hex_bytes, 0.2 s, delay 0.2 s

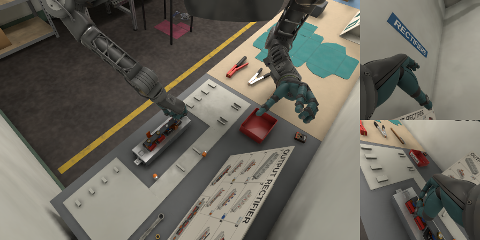R -3 723 532, 0 100 -1, 98 0 -20, 3, tips 18 34 106, 19 58 108, 6 45 62, -10 43 56. L 251 411 324, -66 15 -73, -41 75 53, 96, tips 15 12 123, 21 -106 124, 4 -106 125, -13 -107 122. Base. Camera 805, 2 81 58, 100 -3 0

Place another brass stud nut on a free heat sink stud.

7FB80682C800800800FF3800800800800800800800800800800800800800800800800800800000800800800800800800800800800800800800800800800
